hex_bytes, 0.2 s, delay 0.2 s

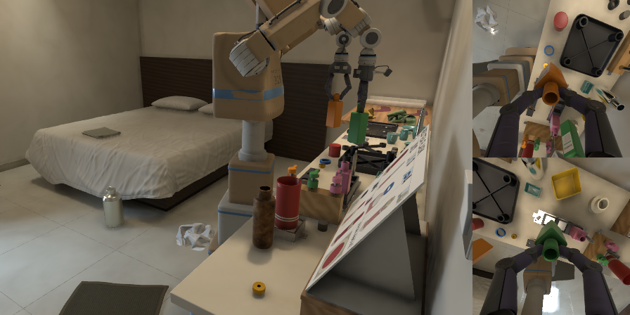R 462 210 1182, 0 100 0, -21 0 -98, 19, tips 0 -19 145, 0 17 145. L 444 211 1421, 0 100 0, 99 0 -17, 19, tips 0 18 145, 0 -18 146. Base. Camera 544, 0 33 94, 100 -1 0

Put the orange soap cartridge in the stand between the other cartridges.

7FF7E588B8047FF78EF808008008008008008008638157FF800800800F73800800800800800800800800800
